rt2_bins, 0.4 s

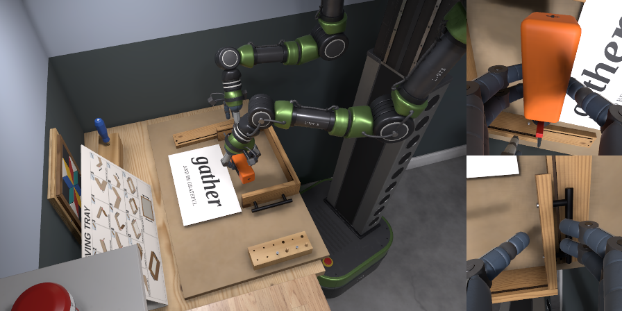R 382 -272 962, -2 -9 -100, -27 -96 9, 32, tips 0 -25 146, 12 24 146, -12 24 146. L 475 -77 986, -12 -9 -99, 98 -20 -10, 35, tips 0 28 145, 12 -25 145, -12 -25 145. Base. Camera 893 571 1951, -33 -55 -77, -84 54 -3

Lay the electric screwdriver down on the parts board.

0 128 128 129 128 128 128 190 128 128 128 128 128 128 128 128 128 128 129 128 128 128 128 214 128 128 128 128 128 128 128 128 128 128 128 128
